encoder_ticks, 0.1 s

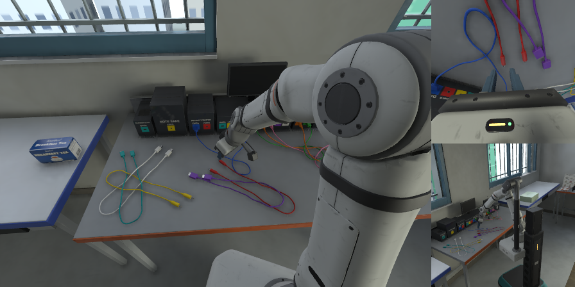R joints -31 15 122 22 27 -48, 456 284 63, 17 30 -94, -87 49 0, 29. Torso joints 391. Base. Head 17 46. Camera 0 174 603, 66 21 -72, 30 -95 0
1693,2218,3437,2299,2354,1503,29,391,0,0,2048,2246,2569

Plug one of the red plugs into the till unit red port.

1696,2241,3450,2343,2329,1431,29,391,0,0,2048,2246,2569
